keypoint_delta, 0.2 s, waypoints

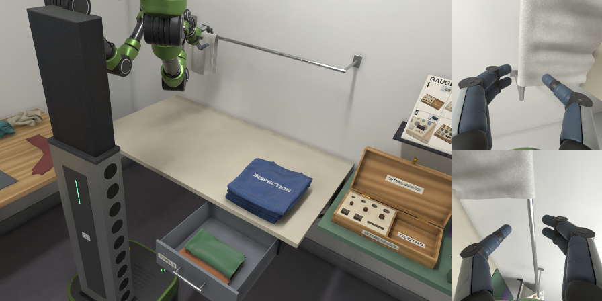R -54 476 1847, 59 25 77, 15 -97 19, 50, tips 0 -34 145, 12 33 147, -12 33 147. L -231 476 1985, 59 25 77, -16 97 -19, 50, tips 0 34 146, 12 -33 147, -12 -33 147. Base. Camera 1854, 4 53 84, 100 -8 0

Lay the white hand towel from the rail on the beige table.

R502499500498506499500498501t500500500i500501500m500500500 L502500500498505499500496501t500500500i500500500m500500500 B495498545
